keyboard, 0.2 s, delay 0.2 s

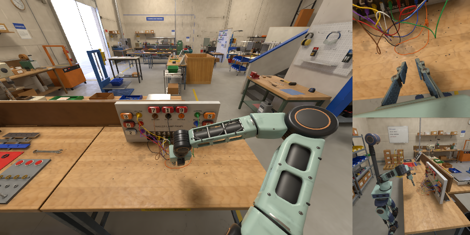R 11 579 408, -4 94 35, 99 0 12, 30. Base. Head 0 34. Camera 729, 0 56 83, 100 0 0

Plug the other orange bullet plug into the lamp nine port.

> d44 f15 w21 i2 q2 j1
